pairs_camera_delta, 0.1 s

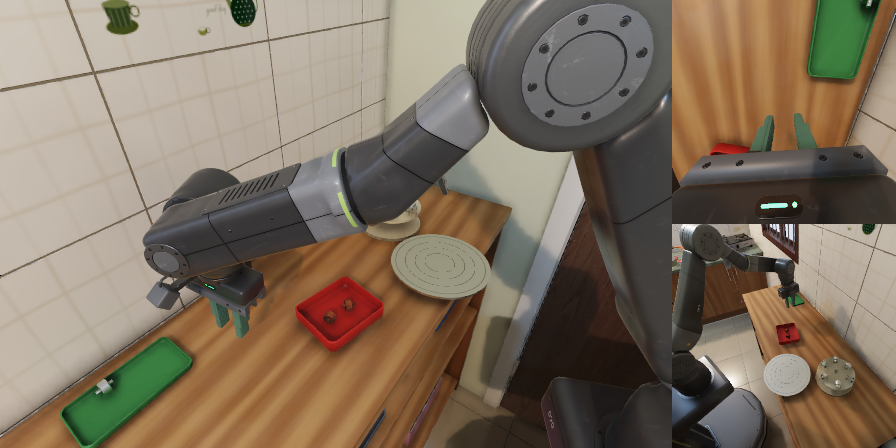R -164 157 571, -5 80 60, -89 -31 34, 28. Base. Camera 520, -3 -82 -57

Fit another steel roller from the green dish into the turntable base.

position x=-50 y=+10 z=-17 rotation rx=+1.2 ry=+0.2 rz=+2.3 | base forward=+0 left=+0 turn_left=+0.0
